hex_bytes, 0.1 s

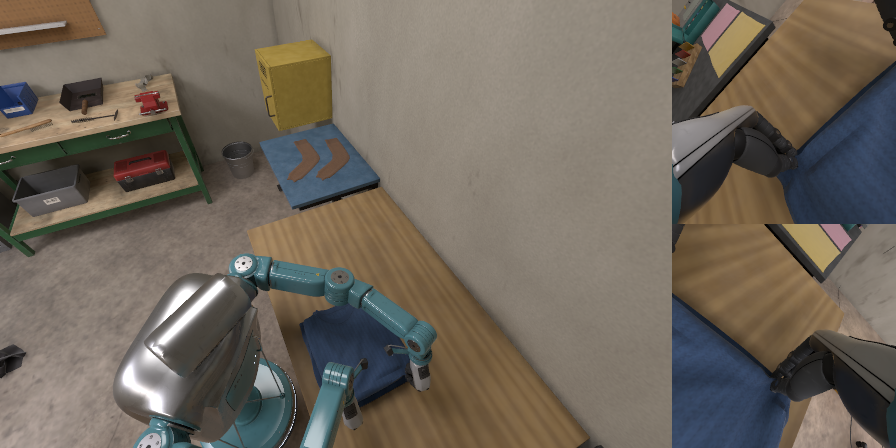R 17 1063 212, -14 94 32, 37 35 -86, 0, tips 15 37 125, 21 50 125, 4 48 126. L 214 1062 301, -14 94 31, -38 -34 86, 0, tips 15 -36 125, 21 -48 125, 4 -48 124. Base. Camera 1924, -1 75 67, 100 2 0

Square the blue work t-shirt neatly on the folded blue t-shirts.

7FC80F7FC800800800FFF8008008008008008008008008008027F17FB800800800FFF800800800800800800800800800800800800
